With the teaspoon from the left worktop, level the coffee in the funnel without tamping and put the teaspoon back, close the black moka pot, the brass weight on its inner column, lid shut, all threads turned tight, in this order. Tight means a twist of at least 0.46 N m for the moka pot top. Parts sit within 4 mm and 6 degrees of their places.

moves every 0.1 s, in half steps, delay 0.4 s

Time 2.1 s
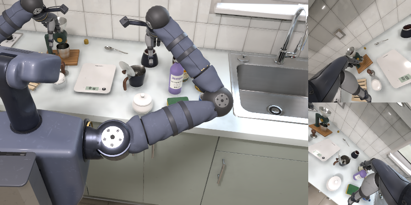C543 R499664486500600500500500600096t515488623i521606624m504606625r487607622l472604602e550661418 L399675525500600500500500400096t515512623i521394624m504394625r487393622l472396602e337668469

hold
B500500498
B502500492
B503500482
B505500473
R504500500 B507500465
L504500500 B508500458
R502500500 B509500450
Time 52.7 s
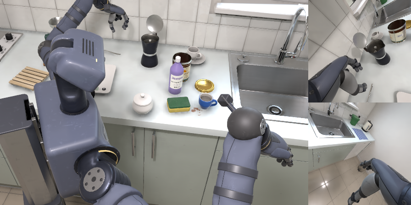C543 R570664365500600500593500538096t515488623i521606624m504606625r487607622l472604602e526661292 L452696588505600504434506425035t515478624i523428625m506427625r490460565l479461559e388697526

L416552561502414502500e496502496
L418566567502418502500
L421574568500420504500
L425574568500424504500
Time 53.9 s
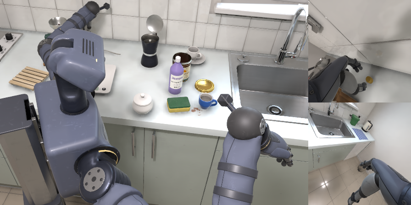C543 R570664365500600500593500538096t515488623i521606624m504606625r487607622l472604602e526661292 L408723619493600507570510430040t515481624i524425625m506425625r490460566l479461560e390692528

hold
L502508500t500497500i500501500m500501500
L502520498t501488498i499505499m500505499r500500498l500500498
L502534498t500497500i500501500m500501500r500500499l500500499
L502542498t501489498i500506500m500506499r500500498l500500498
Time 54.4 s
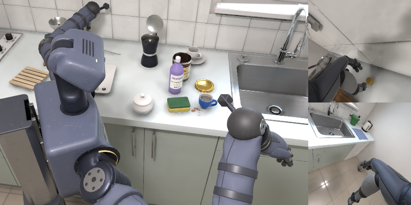C543 R570664365500600500593500538096t515488623i521606624m504606625r487607622l472604602e526661292 L408724620493599507571510430040t515481624i524425625m506425625r490460566l479461560e390692528

L502544500t499504501i500500501m500500501r500500501l500500501
L502538500
L500526500
L500516498t500503500
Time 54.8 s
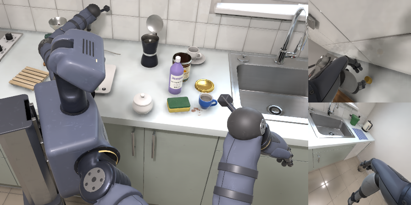C543 R570664365500600500593500538096t515488623i521606624m504606625r487607622l472604602e526661292 L409729619492599507571511430031t515474624i523428625m506428625r490460565l478461559e390693528

L500508498e500506498
Le502508500
hold
hold
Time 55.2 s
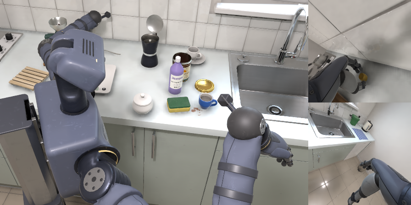C543 R570664365500600500593500538096t515488623i521606624m504606625r487607622l472604602e526661292 L409736619492599507571511430033t515477624i523429626m506429626r490460566l478461560e389693528

Lt500496501i500505500m500505500
Lt500495501i500506500m500506500
Lt500495500i500506500m500506500
Lt500493500i500506500m500506500
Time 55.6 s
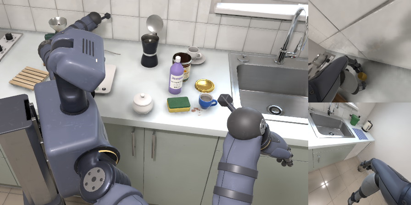C543 R570664365500600500593500538096t515488623i521606624m504606625r487607622l472604602e526661292 L409737619493599507571510430034t515478624i523429626m506429626r490460566l478461560e390694527

Li500506500m500506500
Lt500500499m500506500
Lt500495499i500503499m500502499
Lt501490497i500504498m500502498r500500498l501500498
